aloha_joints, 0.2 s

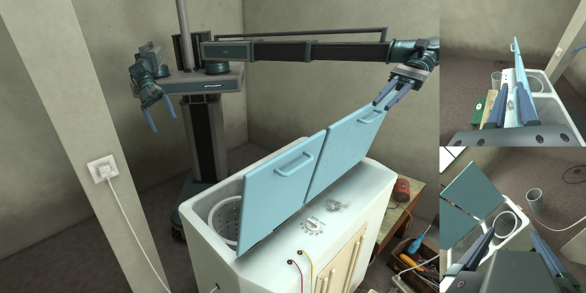R joints -15 3 25 23 -46 9, 606 51 1063, 59 45 -67, 11 -86 -49, 80. L joints 56 229 229 64 -105 96, 667 715 1120, 57 -70 -42, -70 -69 20, 20. Torso joints 732. Camera 1334 378 1368, -86 -16 -48, -13 99 -10
[0.978, 0.229, 0.229, 1.119, -1.838, 1.668, 0.25, -0.263, 0.003, 0.025, 0.404, -0.807, 0.162, 1.00, 0.732]

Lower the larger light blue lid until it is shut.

[0.962, 0.227, 0.227, 1.012, -1.830, 1.647, 0.25, -0.263, 0.003, 0.025, 0.404, -0.807, 0.162, 1.00, 0.732]
